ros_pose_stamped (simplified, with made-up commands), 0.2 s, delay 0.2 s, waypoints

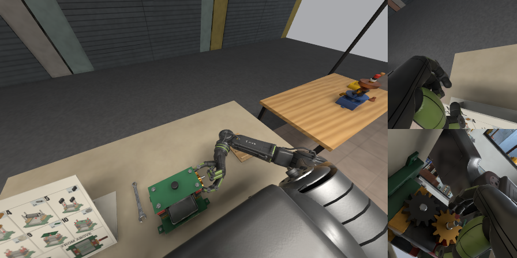R 256 -152 925, 2 100 -2, -100 1 -10, 64, tips 15 7 124, 23 87 126, 6 86 125, -10 40 66, -22 39 60. L 412 334 1159, 0 0 -100, -83 -56 0, 14, tips 17 -26 106, 17 -68 107, 6 -43 74, -10 -40 66, -21 -39 59. Base. Head -28 47. Camera 92 -37 1423, 60 -32 -73, -47 -88 0
right_pose: {position: {x: 0.2555, y: -0.1518, z: 0.9253}, orientation: {x: -0.524, y: 0.484, z: 0.467, w: 0.523}}
right_gripper: {position: 0.0641}
right_thumb: {thumb_x: 0.0150, thumb_y: 0.0073, thumb_z: 0.1242}
right_index: {index_x: 0.0234, index_y: 0.0866, index_z: 0.1256}
right_middle: {middle_x: 0.0063, middle_y: 0.0861, middle_z: 0.1252}
right_ring: {ring_x: -0.0095, ring_y: 0.0397, ring_z: 0.0658}
right_little: {little_x: -0.0216, little_y: 0.0389, little_z: 0.0598}
left_pose: {position: {x: 0.4122, y: 0.3343, z: 1.1586}, orientation: {x: -0.883, y: 0.468, z: 0.002, w: 0.001}}
left_gripper: {position: 0.0145}
left_thumb: {thumb_x: 0.0173, thumb_y: -0.0262, thumb_z: 0.1063}
left_index: {index_x: 0.0171, index_y: -0.0681, index_z: 0.1074}
left_middle: {middle_x: 0.0063, middle_y: -0.0432, middle_z: 0.0743}
left_ring: {ring_x: -0.0097, ring_y: -0.0401, ring_z: 0.0664}
left_little: {little_x: -0.0211, little_y: -0.0394, little_z: 0.0592}
base: {forward: 0.0000, left: 0.0000, turn_left: 0.000}
head: {pan: -0.488, tilt: 0.820}

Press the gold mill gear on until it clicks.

right_pose: {position: {x: 0.2563, y: -0.1519, z: 0.9252}, orientation: {x: -0.527, y: 0.485, z: 0.466, w: 0.519}}
right_gripper: {position: 0.0497}
right_thumb: {thumb_x: 0.0150, thumb_y: 0.0149, thumb_z: 0.1243}
right_index: {index_x: 0.0233, index_y: 0.0786, index_z: 0.1256}
right_middle: {middle_x: 0.0062, middle_y: 0.0775, middle_z: 0.1252}
right_little: {little_x: -0.0215, little_y: 0.0389, little_z: 0.0599}
left_pose: {position: {x: 0.4118, y: 0.3338, z: 1.1588}, orientation: {x: -0.883, y: 0.468, z: 0.001, w: 0.001}}
left_gripper: {position: 0.0150}
left_thumb: {thumb_x: 0.0173, thumb_y: -0.0263, thumb_z: 0.1063}
left_index: {index_x: 0.0166, index_y: -0.0683, index_z: 0.1081}
left_middle: {middle_x: 0.0063, middle_y: -0.0433, middle_z: 0.0744}
left_ring: {ring_x: -0.0097, ring_y: -0.0402, ring_z: 0.0665}
left_little: {little_x: -0.0209, little_y: -0.0394, little_z: 0.0593}
base: {forward: 0.0000, left: 0.0004, turn_left: 0.001}
